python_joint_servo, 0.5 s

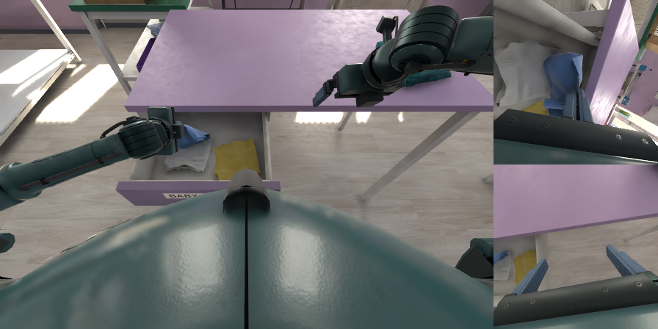R joints 108 58 -111 121 -112 65 64, 487 -225 929, 50 4 -87, 9 -100 0, 110. L joints 42 51 -67 121 10 -71 -19, 506 201 820, 77 1 -64, 64 -1 77, 3. Torso joints 334. Base. Head 0 57. Camera 99 0 1248, 54 0 -84, 0 -100 0
right.servo_j([1.878, 1.020, -1.932, 2.119, -1.955, 1.139, 1.119])
right.gripper.move(0.110)
left.servo_j([0.737, 0.895, -1.165, 2.109, 0.183, -1.232, -0.329])
left.gripper.move(0.003)
torso.move(0.334)
base.move(0.000, 0.000, 0.000)
head.move(-0.001, 0.999)

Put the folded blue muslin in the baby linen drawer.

left.servo_j([0.745, 0.906, -1.164, 2.137, 0.347, -1.302, -0.372])
left.gripper.move(0.000)
